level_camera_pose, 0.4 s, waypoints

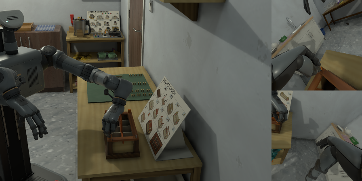R -386 606 996, 0 100 0, 87 0 -49, 96, tips 17 -13 122, 29 106 123, 6 107 125, -18 107 121. L -108 741 1193, -5 100 -4, 38 5 93, 1, tips 17 -39 123, 24 -53 124, 6 -61 126, -13 -41 61. Base. Camera 879, 1 40 92, 100 -2 0
R403652499500600500587500451096t500500500i500500500m500500500r500500500 L473685548495600496538505593001t500500500i500500500m500500500r500500500 B500500500

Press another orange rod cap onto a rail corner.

R404652499 L473686549493600497538505593000t500496499i500501500m500505498
